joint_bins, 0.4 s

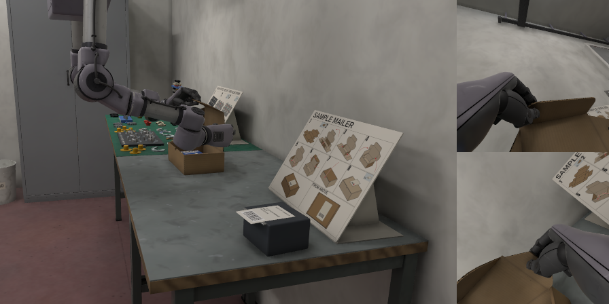R joints -12 11 87 122 -27 -29, 458 -151 176, 48 87 -9, 88 -48 0, 0, tips 14 43 124, 21 54 125, 5 54 126, -12 43 56, -28 39 52. L joints -6 10 82 140 -58 -109, 448 93 247, 57 -79 -22, -34 1 -94, 0, tips 15 -41 123, 21 -53 125, 5 -52 125, -12 -43 56, -28 -40 50. Torso joints 678. Base. Camera -159 -1442 420, 43 87 -23, 90 -44 3

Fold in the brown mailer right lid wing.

116 118 129 197 149 54 1 128 128 128 128 128 128 128 128 128 128 128 128 128 128 128 128 128 128 128 128 128 0 128 128 128 128 128 128 128 128 128 128 128 128 128 128 128 128 128 128 128
